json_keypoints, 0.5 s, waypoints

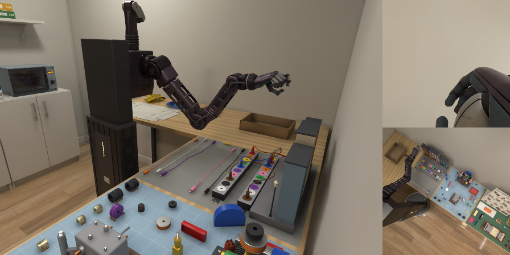R 169 -727 334, 13 -85 -52, -10 -53 84, 8, tips 14 25 90, 15 54 92, 5 37 62, -8 34 55, -18 33 50. Base. Camera -732 -964 490, 75 56 -35, 61 -79 3
{"arm": {"points": [153.1, -625.7, 396.2, 170.0, -719.8, 322.4, 167.1, -734.8, 346.2], "thumb": [14.4, 24.5, 90.4], "index": [14.6, 54.2, 91.7], "middle": [5.1, 36.6, 62.2], "ring": [-8.4, 33.6, 55.4], "little": [-17.7, 32.6, 49.9]}, "base": [0.0, 0.0, 0.000]}

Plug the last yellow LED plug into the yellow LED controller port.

{"arm": {"points": [225.4, -628.2, 402.2, 261.2, -718.3, 330.1, 269.9, -729.8, 354.3], "thumb": [14.6, 25.0, 90.5], "index": [14.4, 53.8, 91.6], "middle": [5.1, 36.5, 62.0], "ring": [-8.5, 33.6, 54.7], "little": [-17.1, 32.7, 49.2]}}
